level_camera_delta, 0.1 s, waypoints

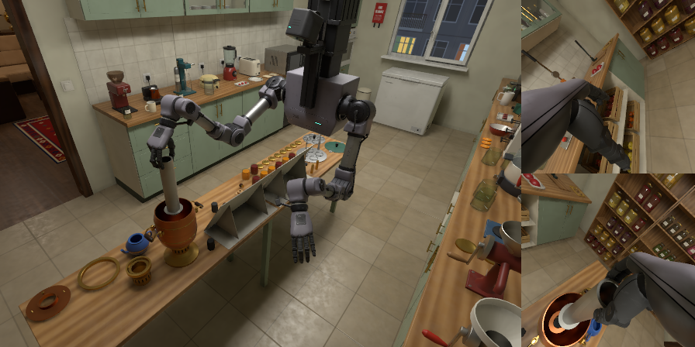R -349 584 935, -1 100 1, -41 0 -91, 47, tips 16 14 124, 23 76 125, 5 77 125, -12 43 55, -28 40 51. L 168 797 704, 17 97 -19, 12 17 98, 96, tips 15 12 123, 26 -105 124, 5 -106 125, -16 -106 122, -40 -102 103. Base. Camera 1117, 2 55 83, 100 -4 0

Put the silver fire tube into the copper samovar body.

R500533499499500499486t503530493i499484497m500486496r500499500l500499500 L500500500500501501500 B501500500
